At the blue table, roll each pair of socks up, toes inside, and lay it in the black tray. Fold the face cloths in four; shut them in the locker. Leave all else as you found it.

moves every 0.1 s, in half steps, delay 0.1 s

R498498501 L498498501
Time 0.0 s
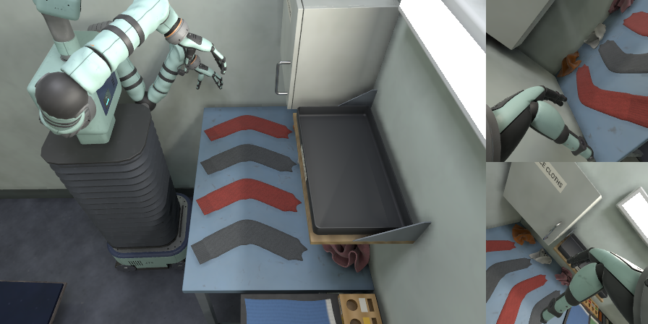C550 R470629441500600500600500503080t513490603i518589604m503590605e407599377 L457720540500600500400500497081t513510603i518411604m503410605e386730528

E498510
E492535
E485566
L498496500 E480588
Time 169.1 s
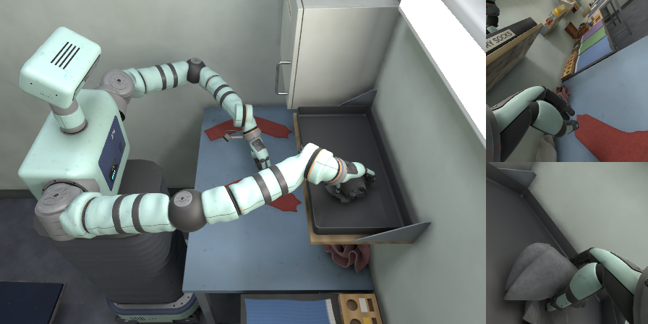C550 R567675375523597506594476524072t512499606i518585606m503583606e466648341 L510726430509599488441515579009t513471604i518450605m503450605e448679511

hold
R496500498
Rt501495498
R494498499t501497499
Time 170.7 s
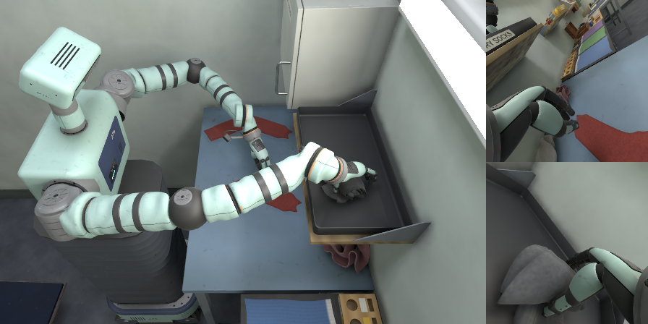C550 R566674375522597506594477524077t513495605i518585605m503585605e466647342 L510726429509599488441515579009t513471604i518450605m503450605e448679511

R494494499
hold
R494496499500500502500
R492496499
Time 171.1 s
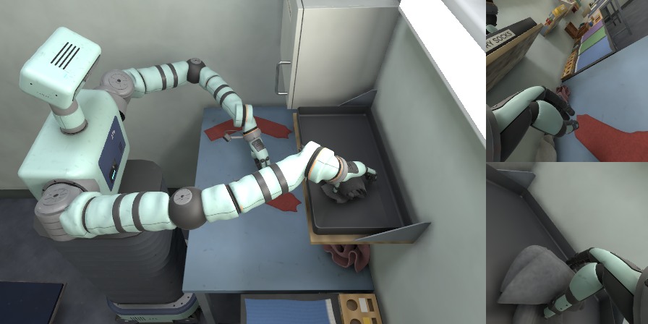C550 R566674375522597506594477524079t513493604i518585605m503585605e466647342 L510726429509599488441515579009t513471604i518450605m503450605e448679511

R492494501
hold
hold
R494496499500500502500
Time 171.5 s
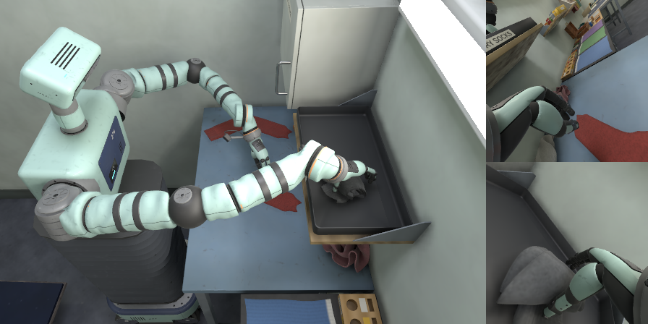C550 R566673375521598506595478524079t513493604i518585605m503585605e466647343 L510726430509599488441515579009t513471604i518450605m503450605e448679511

R494494499
hold
R492486499
R490470497500500498500
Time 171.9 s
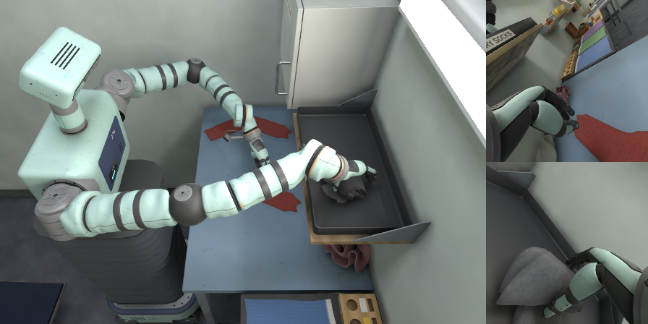C550 R566673375520598506595479524079t513493604i518585605m503585605e466647344 L510726430509599488441515579009t513471604i518450605m503450605e448679511

R489458495
R489456495500500498500
R490456499
R490456497500502498500
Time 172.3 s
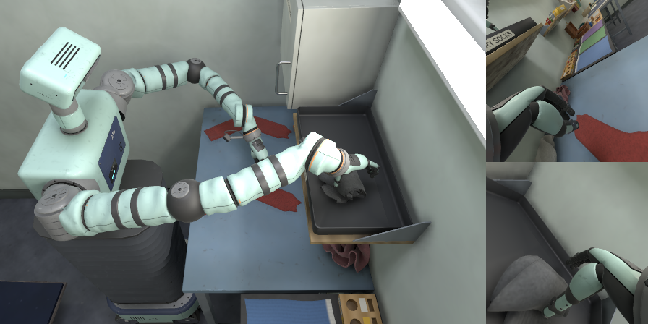C550 R565665374521598506595478524079t513493604i518585605m503585605e465643345 L510726429509599488441515579009t513471604i518450605m503450605e448679511

R490458497500500496500
R490458497
R490466497502500498500
hold
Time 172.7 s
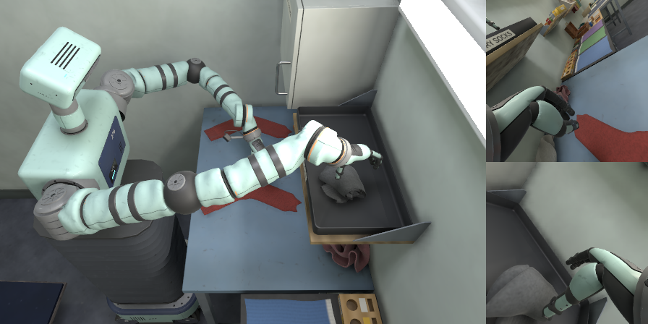C550 R565656374523597506594477524079t513493604i518585605m503585605e464639348 L510726430509599488441515579009t513471604i518450605m503450605e448679511

hold
hold
hold
hold
R492498499
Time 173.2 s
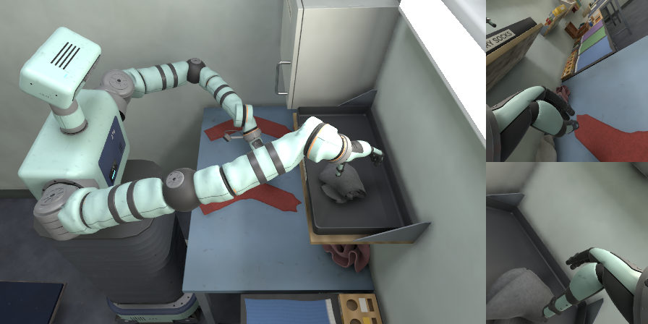C550 R564654374523597506594476524079t513493604i518585605m503585605e464638348 L510726430509599488441515579009t513471604i518450605m503450605e448679511

hold
hold
R468496497t500503500i500497500m500497500e494488434 L500500504502496500500t500503500i500497500m500497500
R439496496500498500500t500508500i500492500m500492500e483480385 L503504512502492502500t500509500i500491500m500491500
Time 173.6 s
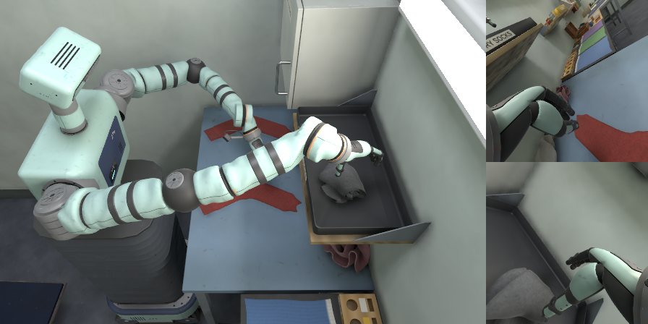C550 R564654374524597506594476524079t513493604i518585605m503585605e464638347 L510726430509599488440515579009t513471604i518450605m503450605e448679511

R425500491t500512500i500488500m500488500e474484396 L503506512502490502500t500511500i500489500m500489500
R419494492t500511500i500489500m500488500 L503508514502490502500
R415494496500496502500t500510500i500489500m500488500 L504508518502488502500
R413496498t500511500i500489500m500488500 L506510520502488502500
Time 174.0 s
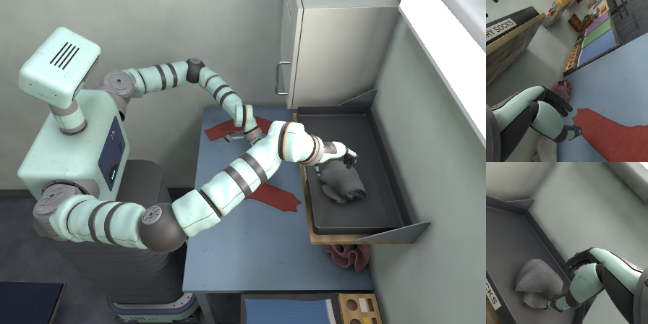C550 R548654373524597506594475525054t513505605i518572606m503573605e458633323 L512729433508599490434512574029t512481604i518440605m503439605e448679512

R413494498500496502500t500502500i500497500m500496500 L508510519504488502500
R415494496t500509499i500495499m500498499 L506508518504488502500
R415494496500496502500t500499500i500498500m500498500 L506508518502488502500
R415492496500496502500t500503500i500496500m500496500 L506510518502488502500
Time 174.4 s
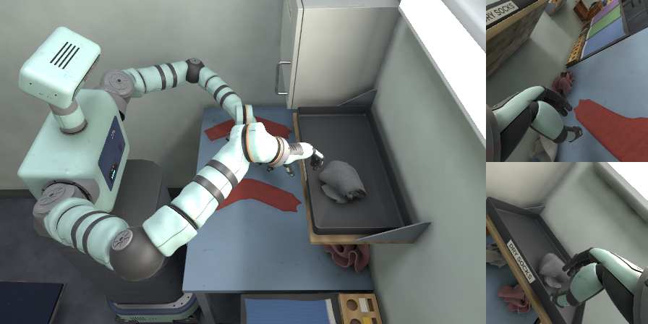C550 R530654373524597506593475527039t513513605i518565605m503566605e450630309 L513731437507600493428510568031t512483604i518439605m503439605e447680512

R424508503500494504500t500505500i500497500m500498500 L508510519502486502500
R439540516499488506500t502521495i500488497m500494498e486504481 L512512525502484502500
R452564525497484508500t500503500i500499500m500499500 L519516530502480502500
R459572530497482508500 L521516530502480504500
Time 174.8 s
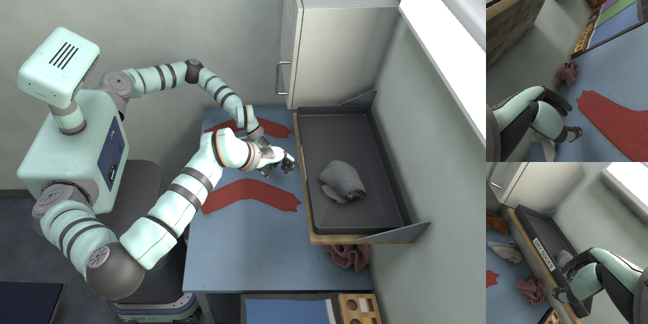C550 R515660374522597507592477533022t513524603i518557604m503561604e443629302 L516735443506600495420507559031t512483604i518439605m503439605e446681513

R457572530499482506500 L521514530502480504500
R454570528497482506500 L519514530502480502500
R454570526497482508500 L519514530502480502500
R454570528497482508500 L519516528502480502500
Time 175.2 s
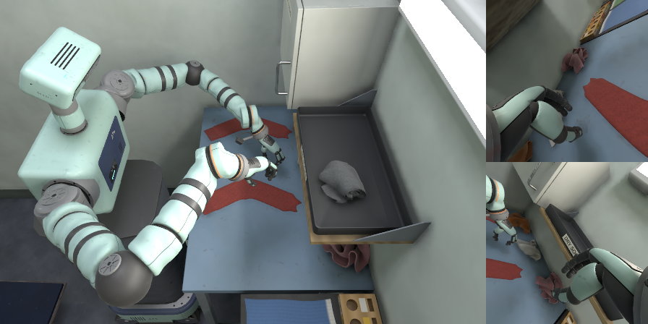C550 R506676381516599507587483546030t513518605i518561605m503561605e445634300 L521739449504600497412504546031t512483604i518439605m503439605e446682512

R456572528497482506500 L519516528502478502500
R456572528499482506500 L519516530502478504500
R456572528499482506500 L519516530502480504500
R456570528497482506500 L519514528502480502500
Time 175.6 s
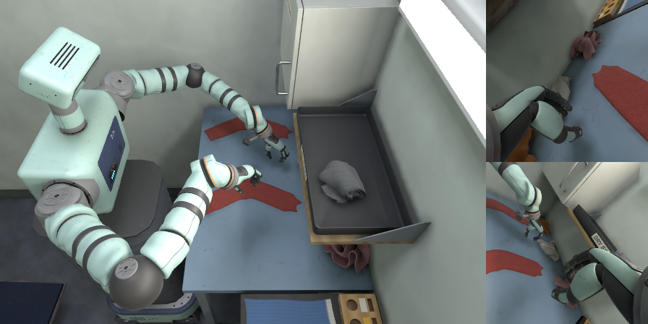C550 R496693387510599507581488558030t513518605i518561605m503562605e448641301 L526743456501600499405501531031t512483604i518439605m503439605e447684511

R457566538497484506500e526530524 L517512527502482502500
R461556560498486504500 L510508521502488500500
R465546578498486502500 L505504516502492500500
R466544582498486500500 L505504514500492500500
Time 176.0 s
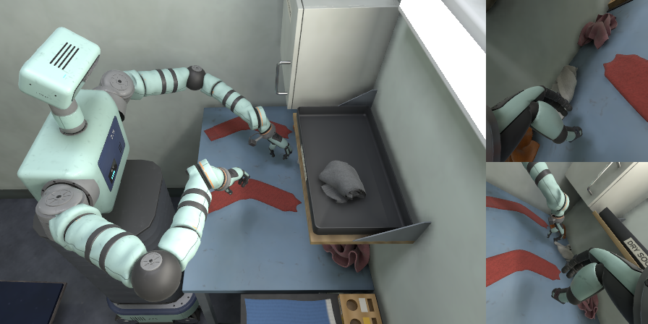C550 R487707398505600505574492567031t513518605i518561605m503562605e454648307 L529746461500600500402500520031t512483604i518439605m503439605e448685509

R466544582498486500500 L505504514500492498500
R465544580498486502500 L503504512500492498500
R465544580500486502500 L503502512500492500500
R465542580500486500500 L503502512500494500500
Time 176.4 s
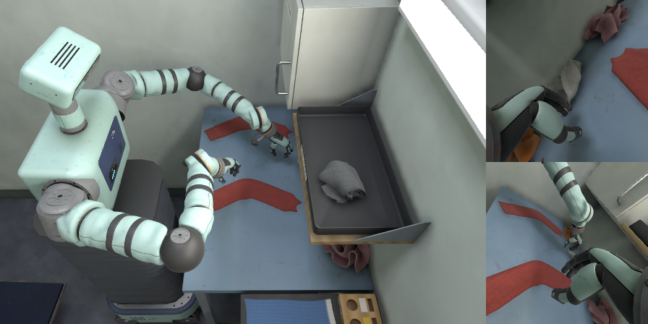C550 R480718417503600504566495575031t513518605i518561605m503562605e463657323 L531748465500600500401500514031t512483604i518439605m503439605e448686509

R467542579500488500500 L503504512500494500500
R467544579500488500500 L503504512502492500500
R465544580498486500500 L505504512502492500500
R467542577498486500500e500532580 L505504512500492500500
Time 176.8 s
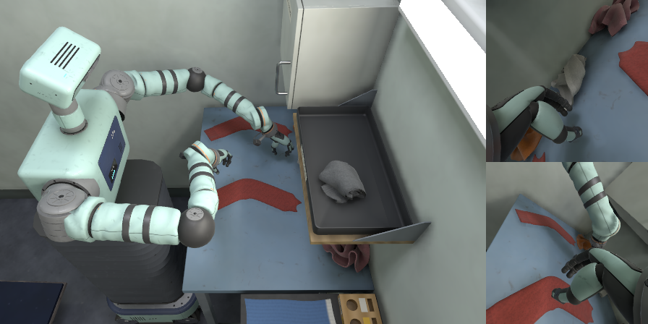C550 R473728435502600503558496581031t513518605i518561605m503562605e467666340 L532749468499600501400499509031t512483604i518439605m503439605e448687508

R467544577500486500500e493532579 L503504512500492498500
R465544580500486502500 L503504512500492498500
R467542579500486502500 L503502512500492500500
R467542577500488500500 L505502512502494500500
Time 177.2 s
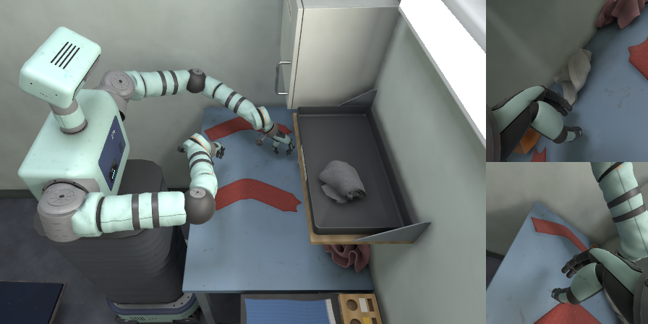C550 R466739453500600501549499587031t513518605i518561605m503562605e465673359 L534751471500600500400500503031t512483604i518439605m503439605e448688508

R467542577500488500500 L505502512502494500500
R467544579500486500500 L503504510500492500500
R474534563500488500500 L503502508
R487514529 L500498502500498500500
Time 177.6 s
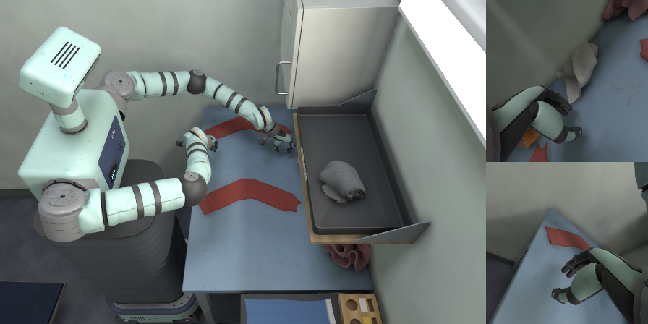C550 R459749470499600500540501592031t513518605i518561605m503562605e458681377 L535753474499600500400499497031t512483604i518439605m503439605e448689507

L498496498
hold
hold
hold
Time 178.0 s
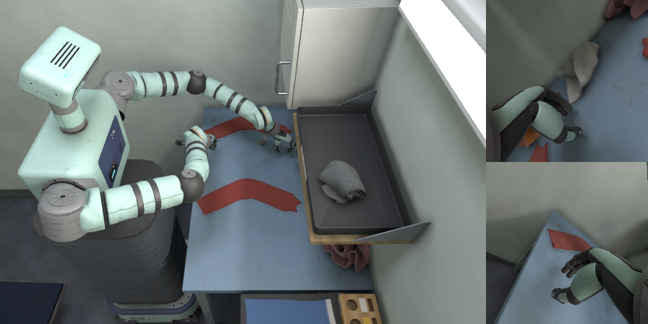C550 R458750473500600500539500592031t513518605i518561605m503562605e456683381 L535753474499600500400499497031t512483604i518439605m503439605e448689507

hold
R502496500
R504496500
R502496498
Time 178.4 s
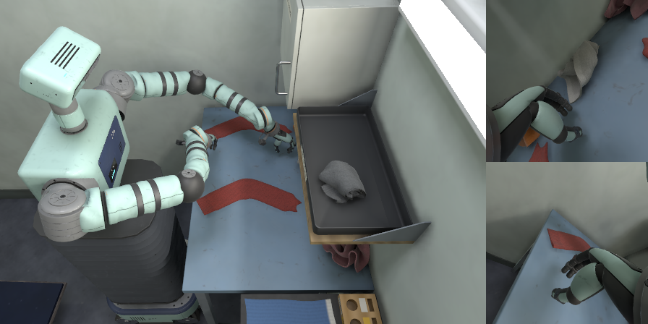C550 R459750473500600500539500592031t513518605i518561605m503562605e456683381 L535753474499600500400499497031t512483604i518439605m503439605e448689507

hold
hold
hold
Le510478497
L498496496e520454496
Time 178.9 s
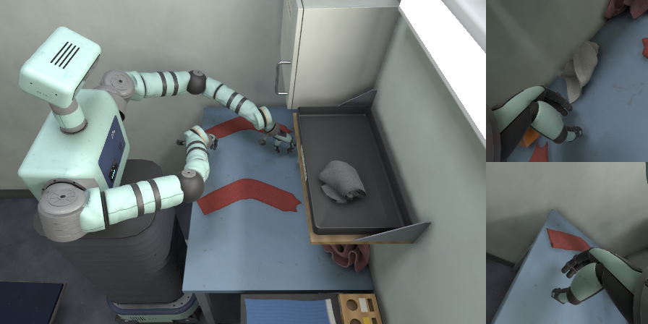C550 R459750473500600500539500592031t513518605i518561605m503562605e456683381 L535753474499600500400499497031t512483604i518439605m503439605e448689507

Le524446494
Le523448490
Le523450484
Le522452480
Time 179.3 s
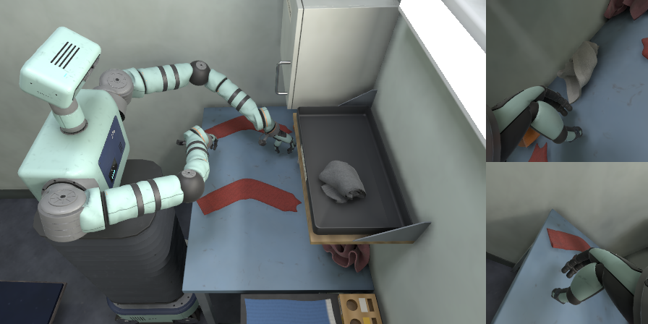C550 R459750473500600500539500592031t513518605i518561605m503562605e456683381 L535753474500600500400500497031t512483604i518439605m503439605e452678506

Le522454476
L496496498e523456470
Le523456464
L498496500e517466468
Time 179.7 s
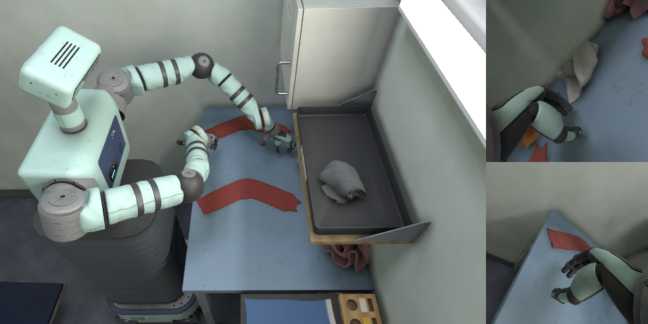C550 R459750473500600500539500592031t513518605i518561605m503562605e456683381 L535753474500600500400500497031t512483604i518439605m503439605e457667501

Le510484481
hold
hold
hold
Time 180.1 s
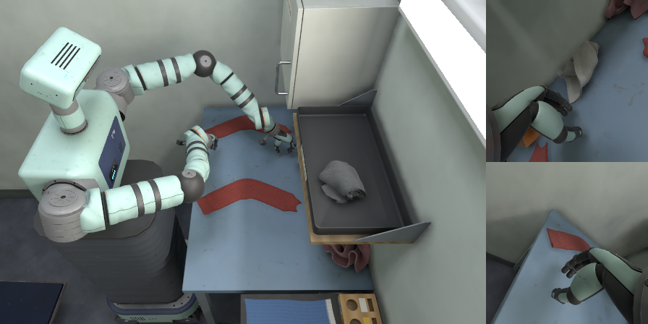C550 R459750473500600500539500592031t513518605i518561605m503562605e456683381 L535753474500600500400500497031t512483604i518439605m503439605e459662497

E506510
L496496496 E521532
E537556
E544566
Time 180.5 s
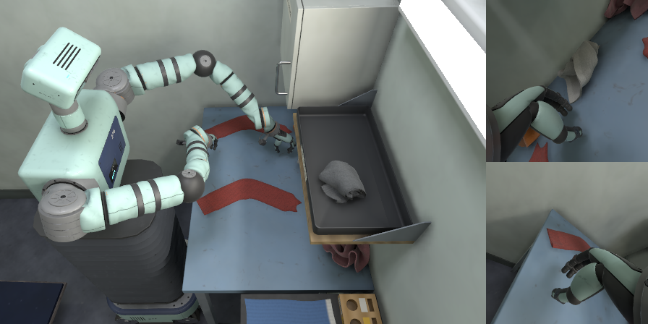C550 R459750473500600500539500592031t513518605i518561605m503562605e456683381 L535753474500600500400500497031t512483604i518439605m503439605e459662497

E536554
hold
hold
hold
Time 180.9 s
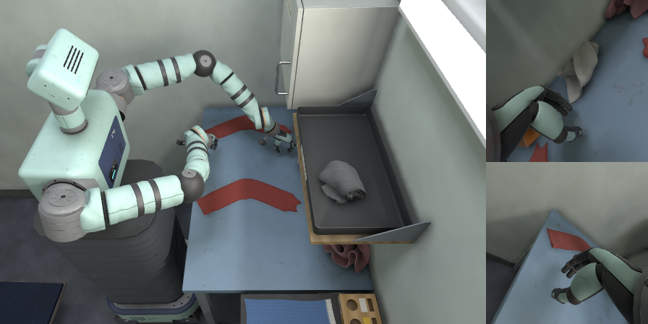C550 R459750473500600500539500592031t513518605i518561605m503562605e456683381 L535753474499600500400499497031t512483604i518439605m503439605e459662497

hold
hold
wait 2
Le505494486
Le513482471
